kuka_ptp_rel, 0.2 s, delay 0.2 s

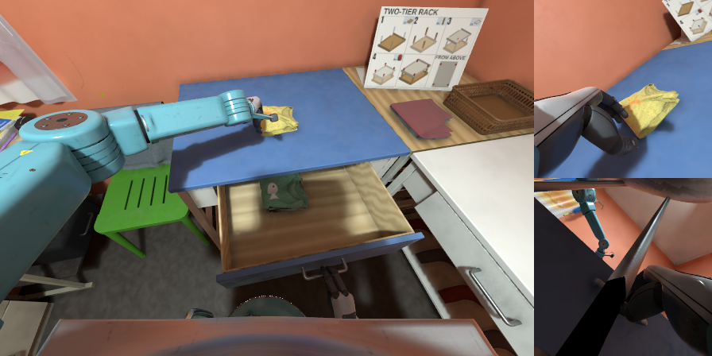R joints -25 20 -33 81 25 72 -21, 263 -164 697, 92 18 -34, 33 6 94, 0, tips 16 42 123, 21 49 124, 5 44 123. L joints 87 14 -93 70 33 -50 83, 694 23 857, 22 -21 -95, -98 -3 -22, 40, tips 15 -19 125, 21 -74 125, 4 -74 125. Torso joints 246. Base. Head 0 55. Camera 166 0 1289, 57 0 -82, 0 -100 0

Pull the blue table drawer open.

R: PTP_REL {A1 -0.91, A2 0.13, A3 -0.09, A4 -0.34, A5 -0.29, A6 1.21, A7 0.05}
L: GRIP(40.7)
